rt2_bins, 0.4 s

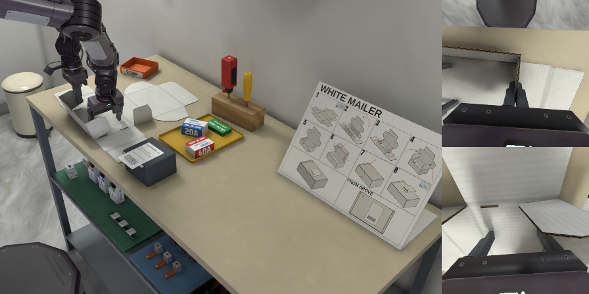R 470 -48 17, 1 31 -95, -100 2 0, 92. L 449 113 40, 0 0 -100, 1 100 0, 3. Base. Camera -86 -1375 886, 52 63 -58, 78 -63 1

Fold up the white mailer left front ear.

0 128 128 128 128 128 128 42 155 131 132 125 112 128 137 128 128 128
